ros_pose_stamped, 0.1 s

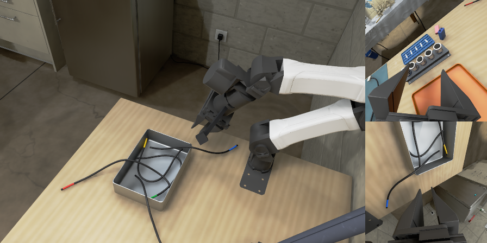R 247 -264 898, 51 -16 -84, 86 5 51, 24. L 290 314 904, 82 -17 -55, -50 -67 -55, 75. Camera 98 302 1545, 22 -65 -73, -92 -38 6
right_pose: {position: {x: 0.2465, y: -0.2642, z: 0.8978}, orientation: {x: 0.679, y: 0.679, z: 0.128, w: 0.248}}
right_gripper: {position: 0.0239}
left_pose: {position: {x: 0.2904, y: 0.3136, z: 0.9036}, orientation: {x: -0.789, y: 0.389, z: -0.461, w: 0.119}}
left_gripper: {position: 0.0750}

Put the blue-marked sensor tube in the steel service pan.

right_pose: {position: {x: 0.2089, y: -0.2903, z: 0.8850}, orientation: {x: 0.717, y: 0.670, z: 0.062, w: 0.181}}
